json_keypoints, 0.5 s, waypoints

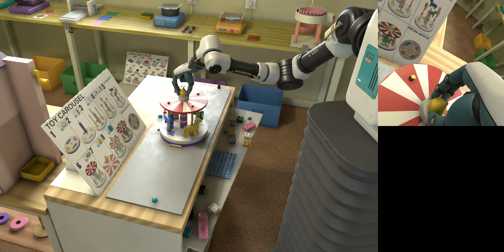R 471 -478 1004, 1 1 -100, 80 -60 0, 20, tips 16 27 124, 24 61 126, 6 64 125, -10 40 61, -21 40 55. Base. Camera 601 655 1652, -11 -81 -58, -99 13 0
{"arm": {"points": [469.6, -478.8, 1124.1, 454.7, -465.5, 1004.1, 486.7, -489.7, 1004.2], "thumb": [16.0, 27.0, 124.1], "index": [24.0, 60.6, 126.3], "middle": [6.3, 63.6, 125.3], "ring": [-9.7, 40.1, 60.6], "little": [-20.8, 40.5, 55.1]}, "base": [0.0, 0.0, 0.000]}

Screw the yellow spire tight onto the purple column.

{"arm": {"points": [470.2, -477.9, 1123.0, 470.9, -465.1, 1003.0, 468.5, -490.3, 1003.0], "thumb": [16.0, 36.9, 122.1], "index": [22.2, 52.1, 123.8], "middle": [6.0, 57.6, 123.1], "ring": [-9.7, 41.0, 56.8], "little": [-20.9, 40.6, 52.5]}, "base": [0.0, 0.2, 0.000]}
